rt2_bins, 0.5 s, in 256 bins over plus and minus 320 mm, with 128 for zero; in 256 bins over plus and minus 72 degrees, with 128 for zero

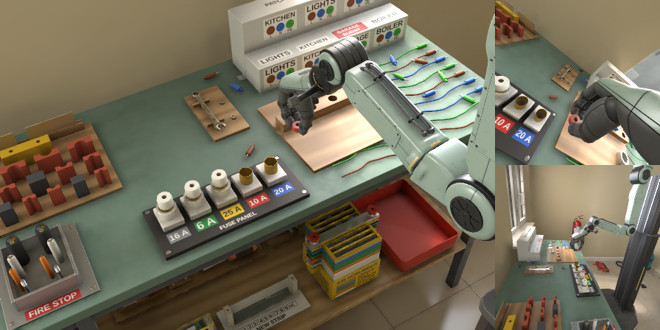R 514 43 145, 0 -1 -100, 100 -1 0, 17, tips 19 38 149, 30 74 150, 8 74 150, -13 52 68. Base. Camera -283 536 975, 64 -29 -71, -47 -88 -6

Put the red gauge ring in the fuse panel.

0 130 173 119 128 128 128 249 128 128 128 128 128 128 128 128 128 128 128 128 128 128 128
